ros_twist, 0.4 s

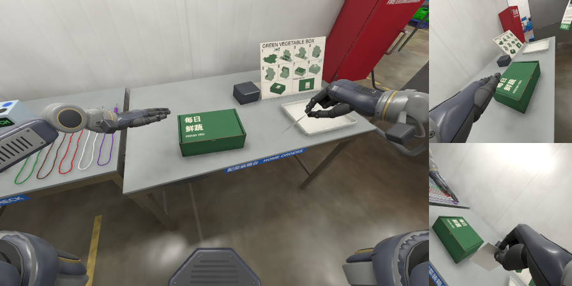R 460 -266 303, 41 29 -86, 71 50 50, 0, tips 16 43 123, 16 53 125, 6 45 63, -10 43 56, -22 42 51. L 492 212 173, 5 -32 -95, -87 46 -20, 29, tips 55 -104 74, 26 -142 99, 4 -154 102, -18 -145 97, -40 -123 85. Base. Head 0 50. Camera 110 0 588, 64 0 -77, 0 -100 0

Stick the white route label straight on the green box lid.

right_twist: {linear: {x: 0.041, y: 0.073, z: -0.032}, angular: {x: 0.05, y: -0.13, z: -0.13}}
right_gripper: {position: 0.000}
right_thumb: {thumb_x: 0.000, thumb_y: 0.000, thumb_z: 0.000}
right_index: {index_x: 0.000, index_y: 0.000, index_z: 0.000}
right_middle: {middle_x: 0.000, middle_y: 0.000, middle_z: 0.000}
right_ring: {ring_x: 0.000, ring_y: 0.000, ring_z: 0.000}
right_little: {little_x: 0.000, little_y: 0.000, little_z: 0.000}
left_twist: {linear: {x: 0.022, y: -0.003, z: -0.001}, angular: {x: 0.11, y: 0.02, z: -0.15}}
left_gripper: {position: 0.029}
left_thumb: {thumb_x: 0.000, thumb_y: 0.000, thumb_z: 0.000}
left_index: {index_x: 0.000, index_y: 0.000, index_z: 0.000}
left_middle: {middle_x: 0.000, middle_y: 0.000, middle_z: 0.000}
left_ring: {ring_x: 0.000, ring_y: 0.000, ring_z: 0.000}
left_little: {little_x: 0.000, little_y: 0.000, little_z: 0.000}
cmd_vel: {linear: {x: 0.000, y: 0.000}, angular: {z: 0.000}}
head: {pan: 0.00, tilt: 0.00}
